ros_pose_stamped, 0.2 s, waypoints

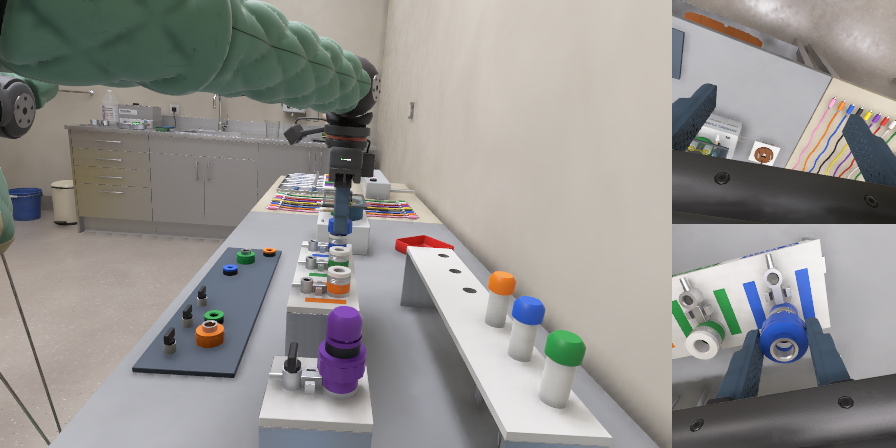R 804 -151 165, 0 0 -100, 13 99 0, 37. L 557 416 368, 0 0 -100, 0 100 0, 110. Base. Camera 701 -782 335, 15 95 -26, 99 -13 7
right_pose: {position: {x: 0.8037, y: -0.1512, z: 0.1652}, orientation: {x: -0.068, y: -0.998, z: 0.001, w: 0.002}}
right_gripper: {position: 0.0369}
left_pose: {position: {x: 0.5566, y: 0.4163, z: 0.3678}, orientation: {x: 0.000, y: -1.000, z: 0.000, w: 0.001}}
left_gripper: {position: 0.1100}
base: {forward: 0.0000, left: 0.0000, turn_left: 0.000}

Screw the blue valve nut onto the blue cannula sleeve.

right_pose: {position: {x: 0.8027, y: -0.1507, z: 0.1509}, orientation: {x: -0.069, y: -0.998, z: 0.000, w: 0.000}}
right_gripper: {position: 0.0271}
left_pose: {position: {x: 0.5566, y: 0.4165, z: 0.3678}, orientation: {x: 0.000, y: -1.000, z: 0.000, w: 0.000}}
base: {forward: 0.0000, left: -0.0005, turn_left: 0.000}
